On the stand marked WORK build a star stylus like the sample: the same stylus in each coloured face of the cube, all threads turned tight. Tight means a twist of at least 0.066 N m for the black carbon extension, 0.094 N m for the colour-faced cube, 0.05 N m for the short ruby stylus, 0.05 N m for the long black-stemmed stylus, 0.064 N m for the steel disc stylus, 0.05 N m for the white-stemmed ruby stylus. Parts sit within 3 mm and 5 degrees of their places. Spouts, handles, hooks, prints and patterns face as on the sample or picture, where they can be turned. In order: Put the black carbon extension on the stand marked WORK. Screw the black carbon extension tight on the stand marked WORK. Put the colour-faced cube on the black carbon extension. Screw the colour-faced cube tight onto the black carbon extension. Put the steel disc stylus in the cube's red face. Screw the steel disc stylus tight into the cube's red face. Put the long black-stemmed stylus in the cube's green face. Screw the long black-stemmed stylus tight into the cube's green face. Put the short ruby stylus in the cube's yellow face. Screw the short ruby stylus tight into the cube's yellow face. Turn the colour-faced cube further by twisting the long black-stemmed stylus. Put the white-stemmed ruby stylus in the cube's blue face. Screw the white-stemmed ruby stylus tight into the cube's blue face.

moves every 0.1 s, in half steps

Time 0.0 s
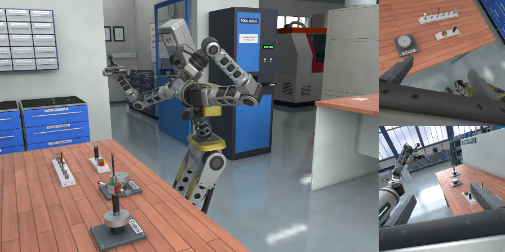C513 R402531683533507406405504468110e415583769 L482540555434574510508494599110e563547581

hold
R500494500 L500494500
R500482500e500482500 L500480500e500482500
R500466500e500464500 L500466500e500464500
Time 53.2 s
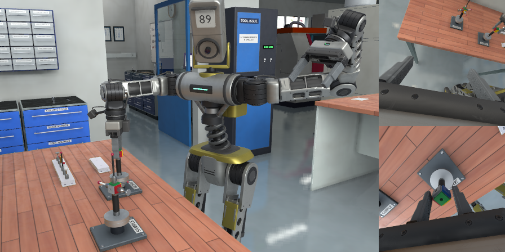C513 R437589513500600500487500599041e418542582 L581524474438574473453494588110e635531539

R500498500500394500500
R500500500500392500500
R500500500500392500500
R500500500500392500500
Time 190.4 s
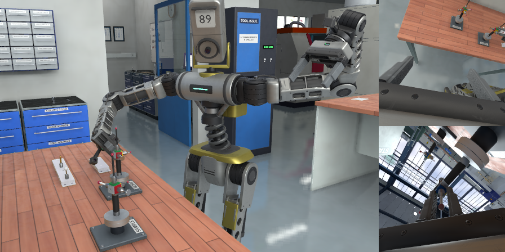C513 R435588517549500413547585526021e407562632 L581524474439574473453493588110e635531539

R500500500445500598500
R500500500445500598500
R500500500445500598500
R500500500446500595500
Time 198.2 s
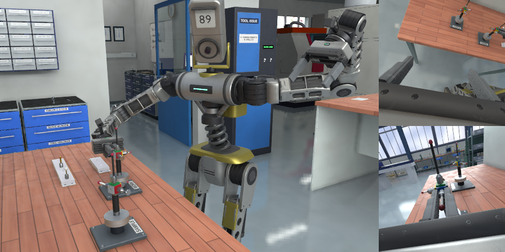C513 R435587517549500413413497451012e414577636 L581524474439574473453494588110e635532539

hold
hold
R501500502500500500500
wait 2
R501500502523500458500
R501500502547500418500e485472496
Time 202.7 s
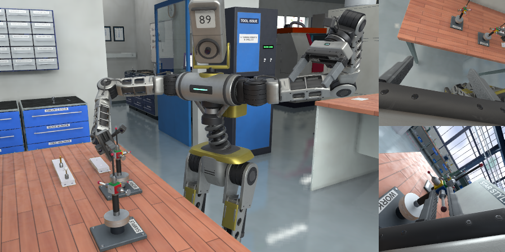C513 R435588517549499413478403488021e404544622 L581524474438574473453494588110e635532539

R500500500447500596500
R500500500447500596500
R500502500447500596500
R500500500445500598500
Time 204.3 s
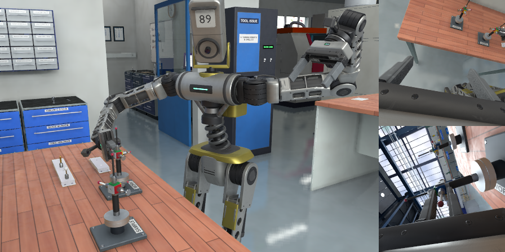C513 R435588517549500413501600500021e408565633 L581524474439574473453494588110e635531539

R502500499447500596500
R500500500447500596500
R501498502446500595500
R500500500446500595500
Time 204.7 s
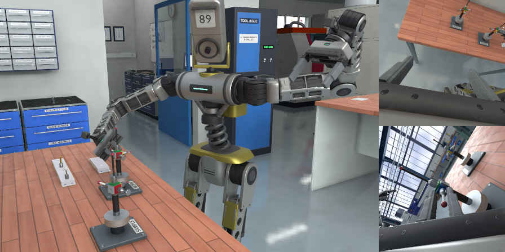C513 R435587517549500413436567464021e411571635 L581524474439574473453494588110e635531539

R502500499447500596500
R500500500449500592500e510520503
R500500500460500570500
R502500499475500546487
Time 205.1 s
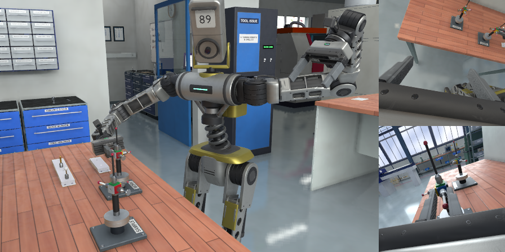C513 R435588517549500413413504451018e413576636 L581524474439574473453494588110e635531539

R502500499488500524500
R503500500495500506500
hold
hold
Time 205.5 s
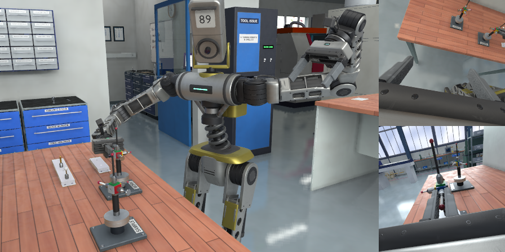C513 R435588517549500413413496451012e414577636 L581524474439574473453494588110e635531539

R503498500523500458500
R503498500547500415500
R503498500555498400500
R503498500557498398500
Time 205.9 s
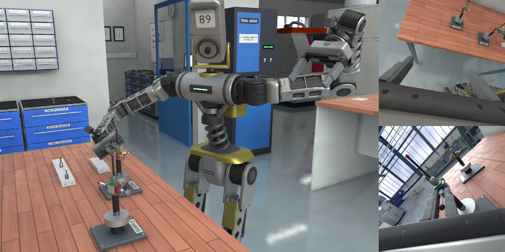C513 R435588517549500413430560461012e412573635 L581524474439574473453494588110e635531539

R503498500557500398500e484466492
R503498500557500398500
R503498500555500400500
R503500500555500400500
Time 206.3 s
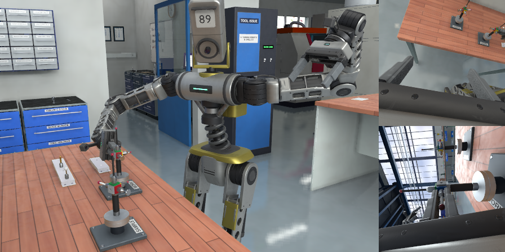C513 R435588517549500413495600497012e409567634 L581524474439574473453494588110e635531539

R503500500555498400500
R503498500557498398500
R503498500557500398500
R503498500555500400500e489468486
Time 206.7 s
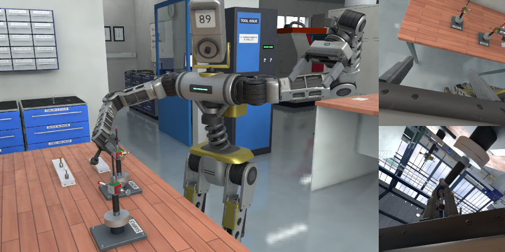C513 R435588517548500413564568535012e407562632 L581524474439574473453494588110e635531539

R503498500555498400500
R503498500555498400500
R501498502555500400500
R501498502555500400500
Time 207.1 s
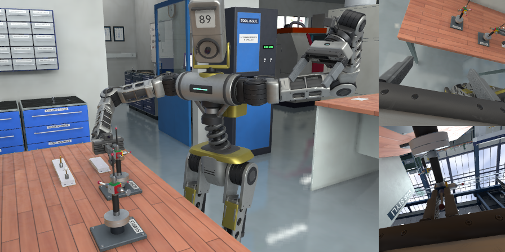C513 R435588517549500413587488548012e405556629 L581524474439574473453494588110e635531539

R503498500555498400500
R503498500555498400500
R501498502555500400500e495470484
R501498502555500400500
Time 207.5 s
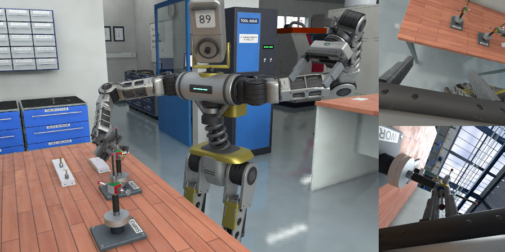C513 R435588517549500413547416527012e404550626 L581524474439574473453493588110e635531539

R501498502555498400500
R501498502555500400500
R501498502555500402500
R502498503553500401500
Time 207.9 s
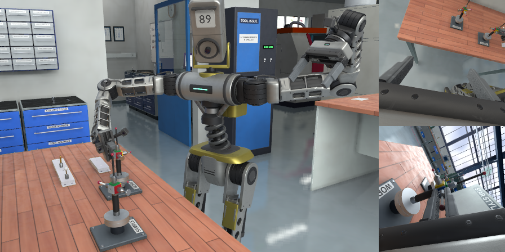C513 R435588517549500413476404486012e404545623 L581524474439574473453494588110e635531539

R501500502557500398500e499474478
R500500500553500406500
R497502500533500441500
hold
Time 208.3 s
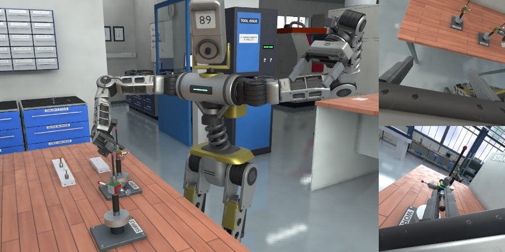C513 R436587517549499413431438462012e404541620 L581524474438574473453494588110e635532539

hold
hold
R500504500502500499520
hold
hold
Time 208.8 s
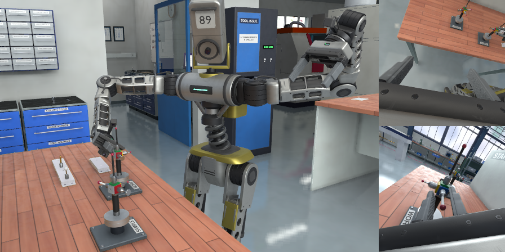C513 R436588517549500413431439461032e404541620 L581524474439574473453494588110e635532539

R500498500
hold
hold
hold
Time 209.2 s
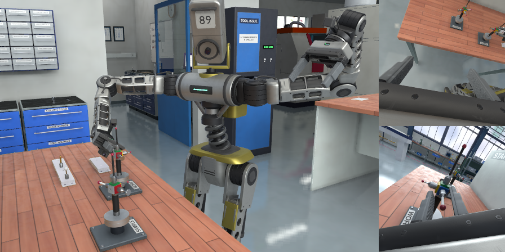C513 R436587517549500413431439461032e404541620 L581524474439574473453494588110e635532539

R498500504494500512500
R494500509486500525500
R492500516475500546500
R490500520465500563500
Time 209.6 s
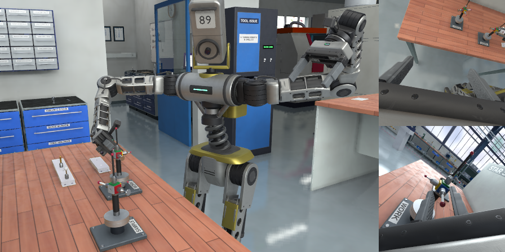C513 R434587519549500413450418472032e404542623 L581524474438574473453494588110e635532539

R487500522459500575500e501520542
R487500522453500582500e502522543
R487500522452500583500e503516530
R488502521455500583500
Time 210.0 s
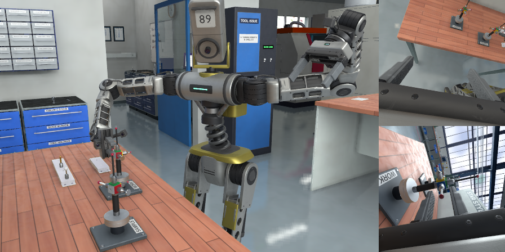C513 R431587524549500413508400505032e404546631 L581524474439574473453493588110e635531539

R490500520455500583500
R490500520455500583500
R490500520460498587500
R490498520466496592500
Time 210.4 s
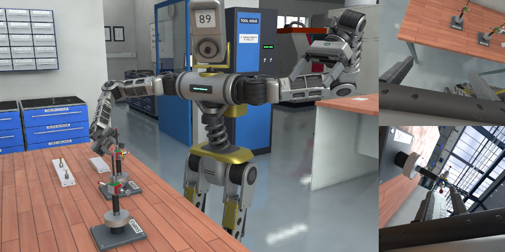C513 R429588529549504413566433534032e405548638 L581524474439574473453494588110e635531539

R490496517472492593500
R491494514476488595528
R492492513480484597500
R494490515483478595500
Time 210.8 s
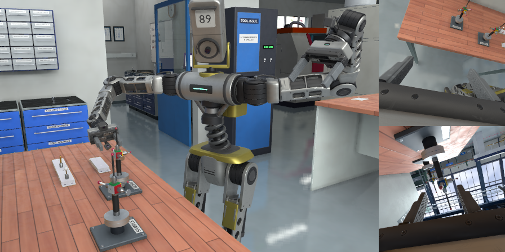C513 R427586532548524416587500549060e406543643 L581524474439574473453494588110e635531539

R492490513486472595500e503448508
R492490513489468596500e502442496
R494488512489460593500e503450498
R494488515492454590500e503466498
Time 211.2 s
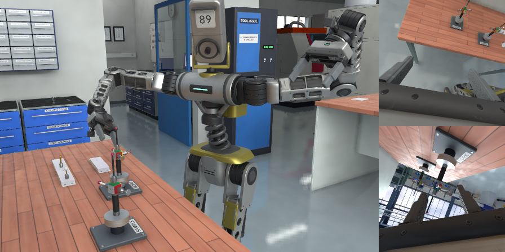C513 R425583535543550425548558566060e406532644 L581524474438574473453494588110e635531539

R492488516495448588500e502474496
R489486516496444585500e501478492
R489486516497442577500
R491484514496446565500
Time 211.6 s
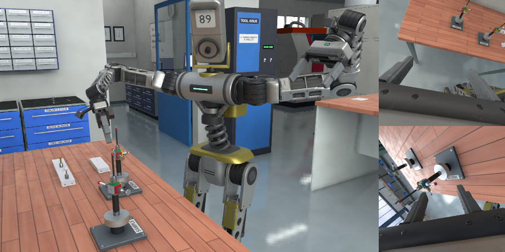C513 R423580539534572439476569568060e407527643 L581524474439574473453494588110e635531539

R493486510496458545500
R496492508499472526500
R497496502500488513500
hold
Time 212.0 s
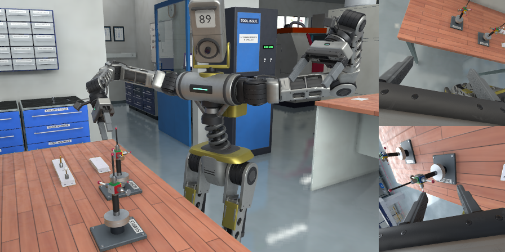C513 R422578540531577444452564561060e407525642 L581524474439574473453494588110e635531539

R503500500500500500500
hold
R500500500
hold
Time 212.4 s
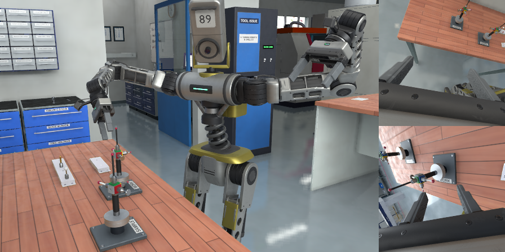C513 R423578540531577444452564561060e407525642 L581524474439574473453494588110e635531539

hold
hold
hold
hold
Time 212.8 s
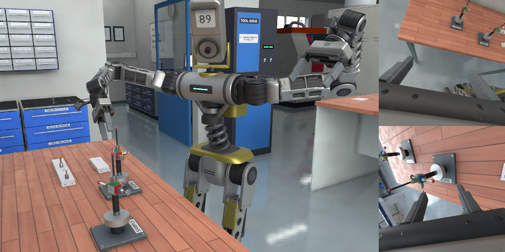C513 R423578540531577444453564561060e407525642 L581524474439574473453494588110e635531539

hold
hold
hold
hold
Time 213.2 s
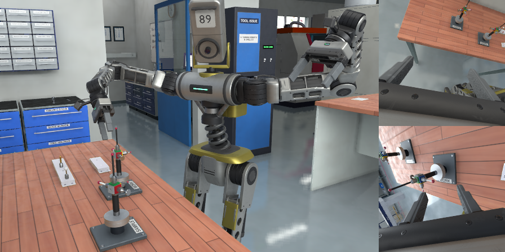C513 R423578540531577444453564561060e407525642 L581524474439574473453494588110e635531539

done
